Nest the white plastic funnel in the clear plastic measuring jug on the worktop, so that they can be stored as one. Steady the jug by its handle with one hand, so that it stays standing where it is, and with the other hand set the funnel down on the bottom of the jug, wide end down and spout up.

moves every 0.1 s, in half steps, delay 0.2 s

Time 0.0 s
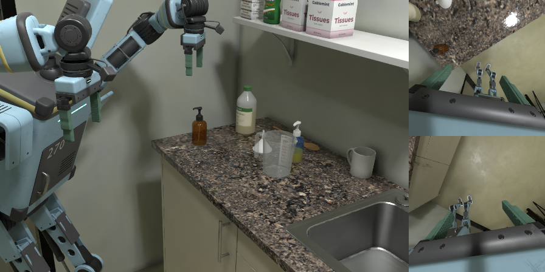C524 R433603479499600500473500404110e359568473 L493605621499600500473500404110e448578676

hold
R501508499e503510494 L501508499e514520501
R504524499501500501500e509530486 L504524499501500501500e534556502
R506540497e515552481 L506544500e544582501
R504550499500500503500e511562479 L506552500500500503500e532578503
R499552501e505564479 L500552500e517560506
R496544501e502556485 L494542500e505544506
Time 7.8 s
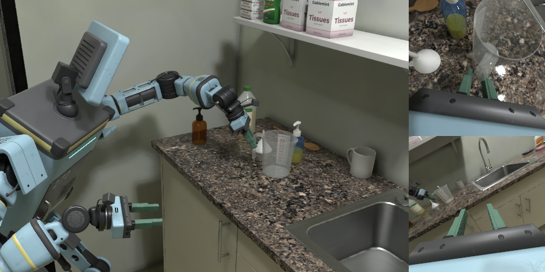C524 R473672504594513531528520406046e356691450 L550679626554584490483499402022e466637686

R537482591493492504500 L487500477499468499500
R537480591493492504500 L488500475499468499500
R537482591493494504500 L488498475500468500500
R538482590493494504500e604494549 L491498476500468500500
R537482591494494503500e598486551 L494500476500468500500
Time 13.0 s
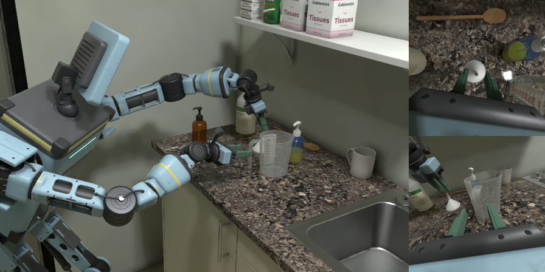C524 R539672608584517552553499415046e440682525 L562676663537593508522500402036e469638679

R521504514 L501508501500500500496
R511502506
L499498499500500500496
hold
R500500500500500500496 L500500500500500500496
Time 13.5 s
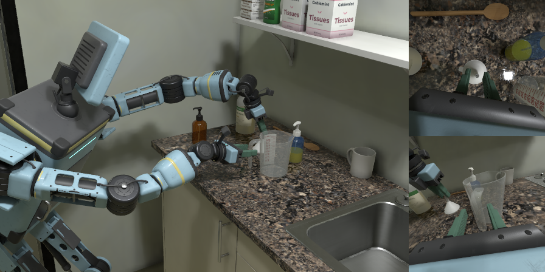C524 R544673611584517552553499415046e441676531 L562680663537593508522500402024e469640681

hold
R500500500500500500496 L500500500500500500496
hold
R501502501500500500496 L500500500500500500496
hold
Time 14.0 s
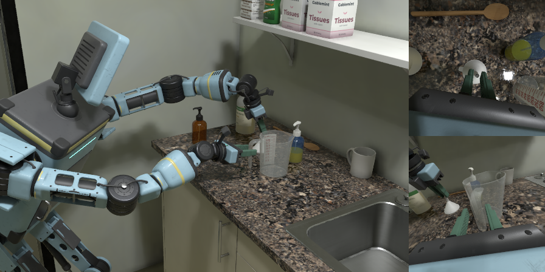C524 R544673611584517552553499415037e441676531 L562680663537593508522500402016e469640681

R500500500499500499496 L500500500500500500497
hold
R500500500500500500496 L500500500500500500497
R500500500
R500500500500500500496
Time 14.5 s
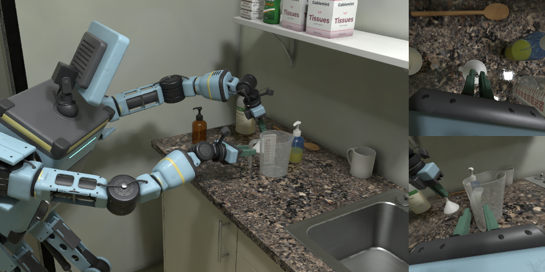C524 R544674611584517552553498415025e441676532 L562680663537593508522500402011e469640681

hold
R500500500500500500496
hold
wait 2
L500476500
L500448500
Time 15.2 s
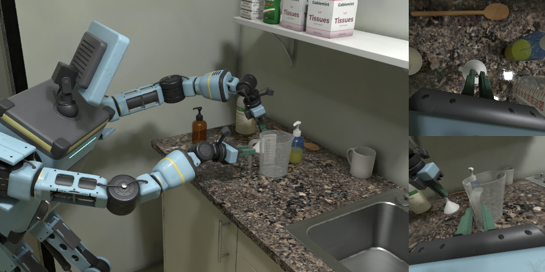C524 R544674611584517552553499415022e441676532 L562680663537593508522500402010e469640681

L499420499
L499404499
L500396492500502500500
L501396480501506499500
L501408453502514493500
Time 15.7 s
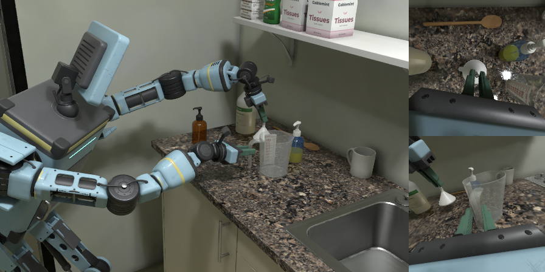C524 R544674611584517552553499415022e441676532 L562664663537593508522499402010e469633675

L501424426502522487500
L501446409501528486500
L502462398499530484500
L501476391501526486500
L500486387501524489500
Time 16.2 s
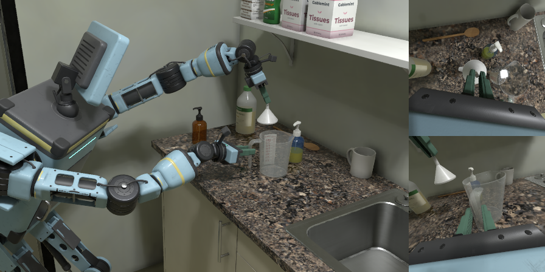C524 R544674611584517552553499415022e441676532 L563642648544590502506499400010e469623663

L499494390499520490500
L499498404499516490500
L498500426499512493500
L500500449499508496500
L501500475500506497500
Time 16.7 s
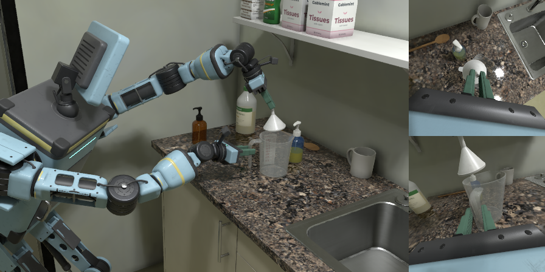C524 R544674611584517552553499415022e441676532 L563638620553584492485500401010e470622655

hold
hold
hold
hold
L503524500501500504500
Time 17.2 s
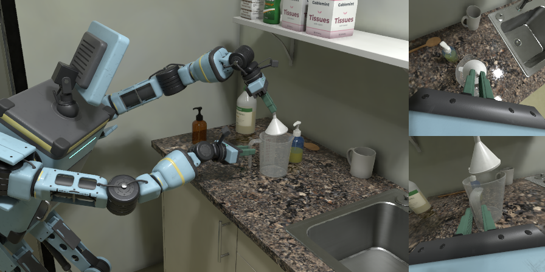C524 R544674611584517552553499415022e441676532 L563638613555583489481500402010e470623652

L504552502500502508500
L508582500501502513500
L510600502502502514500
L510608496504500516500
L509602498504500516500
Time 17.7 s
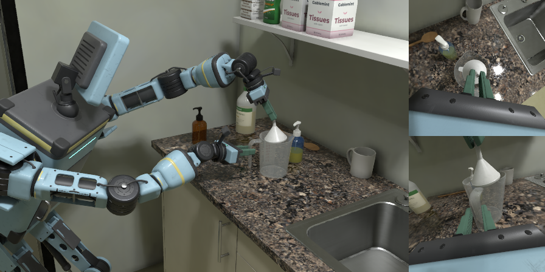C524 R544674611584517552553499415022e441676532 L564648613550586489480499402010e472627653

L507584496504500513500
L506560500502500509500
L503542500503500506500
L503536500501500504500
L503530497
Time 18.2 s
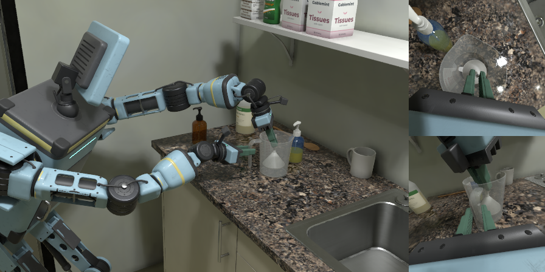C524 R544674611584517552553499415022e441676532 L566672613539592492479500402010e475638648

L503526500501500501500
L501516501
hold
hold
L499504501
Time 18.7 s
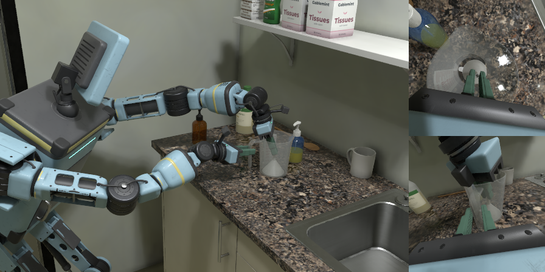C524 R544674611584517552553499415022e441676532 L567679612537593492479500402011e476641646

L499502501499500501522
hold
hold
L499498499
L499494499
